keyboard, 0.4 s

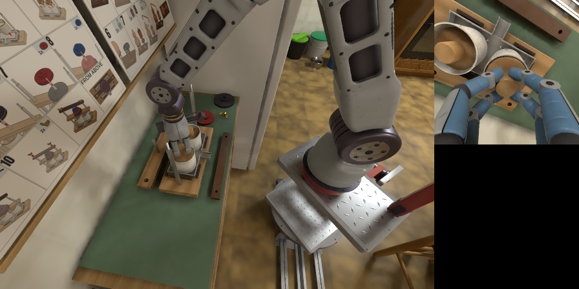R -122 532 400, 0 100 1, 34 1 -94, 5, tips 19 -11 145, 18 10 146, -18 10 145, -18 -11 146. Base. Camera 688, 0 79 61, 100 0 0

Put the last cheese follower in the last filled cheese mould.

> f16 x5
